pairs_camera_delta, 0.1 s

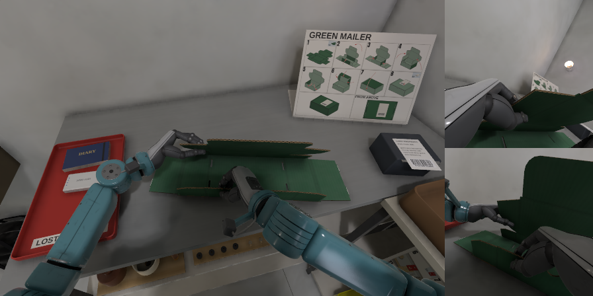R 2 107 533, -49 38 78, 2 -89 45, 0, tips 14 40 124, 21 52 125, 1 51 125. L -57 0 572, 97 15 17, -5 88 -47, 0, tips 14 -38 124, 21 -48 125, 9 -53 126. Base. Head 0 48. Camera 1349, 0 -67 -74

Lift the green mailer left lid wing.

R: position x=+0 y=+0 z=+0 rotation rx=-0.2 ry=+0.0 rz=+0.0 thumb thumb_x=+2 thumb_y=+33 thumb_z=-17 index index_x=-3 index_y=-22 index_z=-12 middle middle_x=+4 middle_y=-13 middle_z=-8 | L: position x=+0 y=-26 z=+13 rotation rx=-11.8 ry=+1.9 rz=-6.1 thumb thumb_x=+6 thumb_y=-34 thumb_z=-18 index index_x=-3 index_y=+21 index_z=-11 middle middle_x=-3 middle_y=+15 middle_z=-8
